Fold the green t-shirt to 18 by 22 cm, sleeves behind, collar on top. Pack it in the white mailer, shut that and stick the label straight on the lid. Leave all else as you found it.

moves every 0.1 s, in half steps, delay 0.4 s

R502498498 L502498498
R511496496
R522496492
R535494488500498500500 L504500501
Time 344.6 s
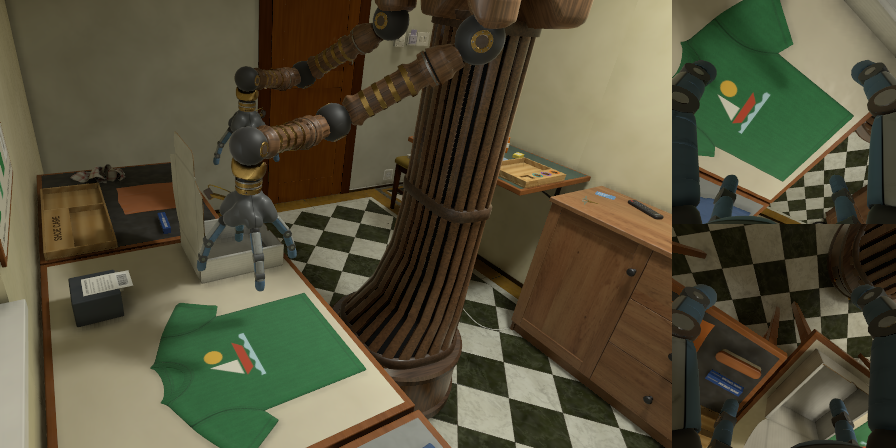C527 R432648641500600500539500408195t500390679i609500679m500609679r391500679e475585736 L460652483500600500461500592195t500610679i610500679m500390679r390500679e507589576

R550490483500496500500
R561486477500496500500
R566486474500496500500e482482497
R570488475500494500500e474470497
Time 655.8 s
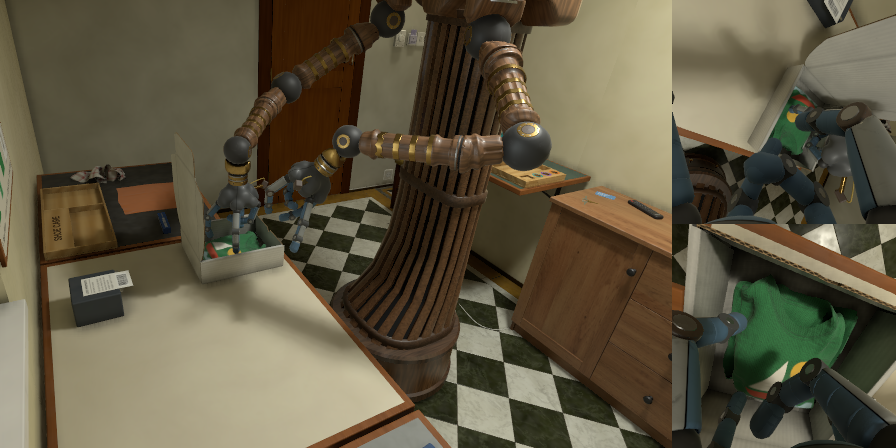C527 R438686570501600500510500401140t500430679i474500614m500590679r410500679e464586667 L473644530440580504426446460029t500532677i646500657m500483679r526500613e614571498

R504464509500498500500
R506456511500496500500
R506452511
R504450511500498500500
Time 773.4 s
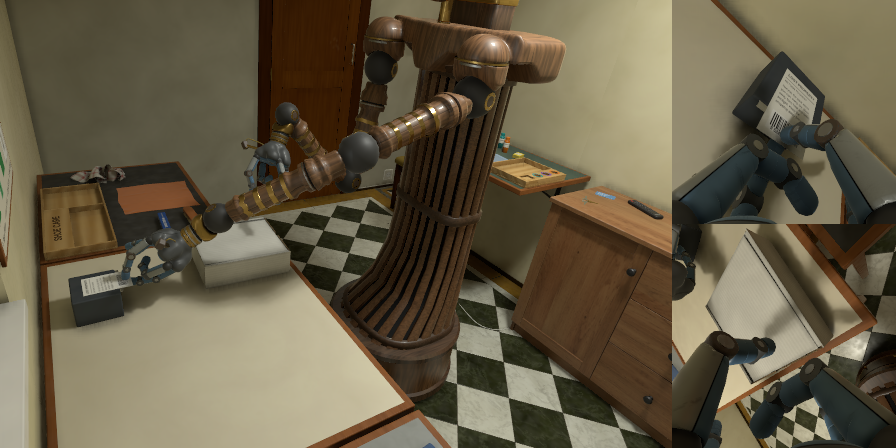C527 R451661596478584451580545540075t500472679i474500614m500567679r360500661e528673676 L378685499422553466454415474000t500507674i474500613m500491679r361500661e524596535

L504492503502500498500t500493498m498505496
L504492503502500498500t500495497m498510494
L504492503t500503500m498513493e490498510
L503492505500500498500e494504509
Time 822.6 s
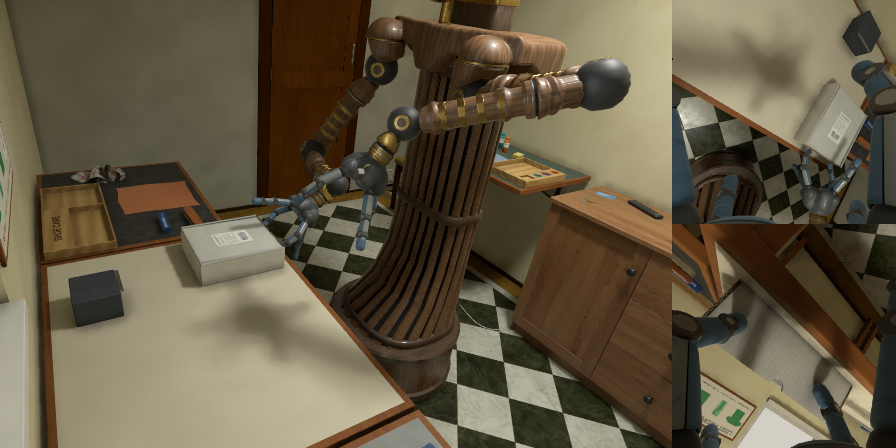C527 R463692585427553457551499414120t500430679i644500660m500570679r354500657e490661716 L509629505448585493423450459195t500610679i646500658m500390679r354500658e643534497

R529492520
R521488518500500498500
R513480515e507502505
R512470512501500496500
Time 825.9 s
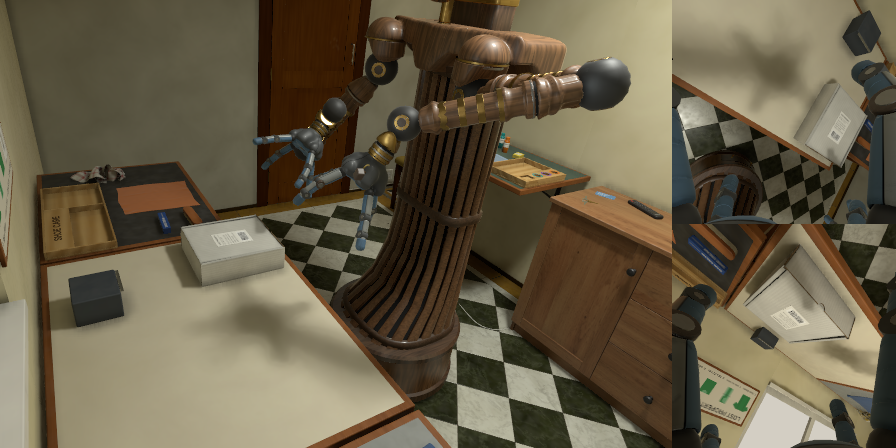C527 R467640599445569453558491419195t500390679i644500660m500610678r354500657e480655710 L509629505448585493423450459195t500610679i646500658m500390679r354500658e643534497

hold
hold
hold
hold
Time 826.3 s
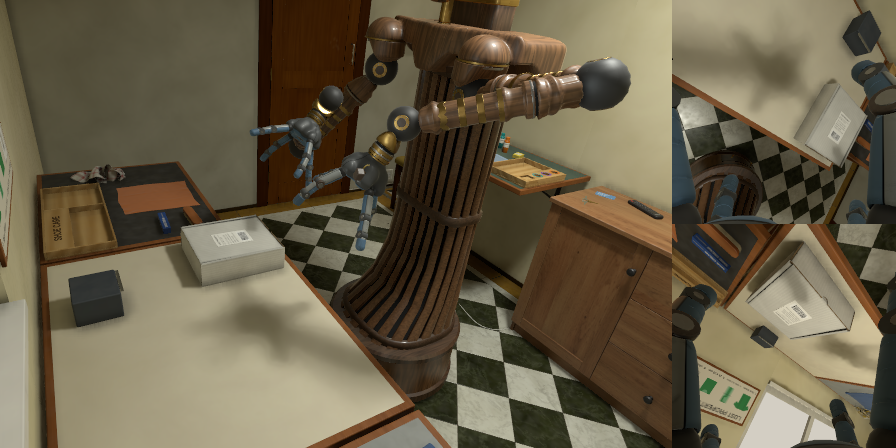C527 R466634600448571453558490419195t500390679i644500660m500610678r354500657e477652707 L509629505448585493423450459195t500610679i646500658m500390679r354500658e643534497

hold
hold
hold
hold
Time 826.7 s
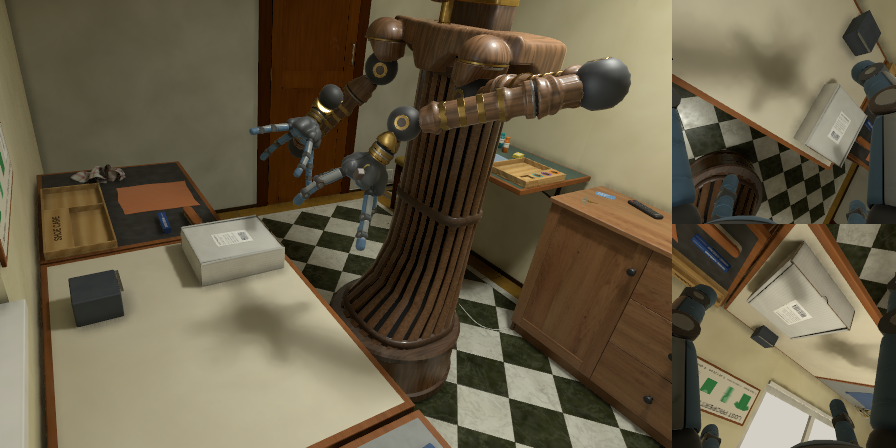C527 R466634600448571453558490419195t500390679i644500660m500610678r354500657e477652707 L509629505448585493423450459195t500610679i646500658m500390679r354500658e643534497

hold
hold
hold
hold
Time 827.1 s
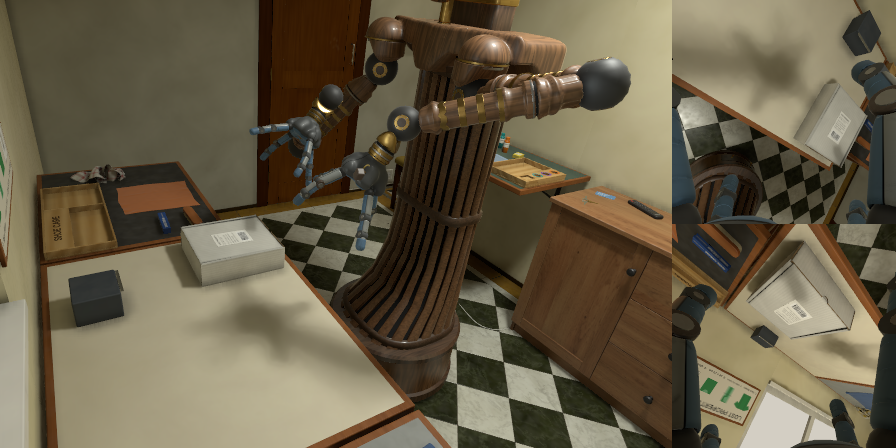C527 R466634600448571453558490419195t500390679i644500660m500610678r354500657e477652707 L509629505448585493423450459195t500610679i646500658m500390679r354500658e643534497

done
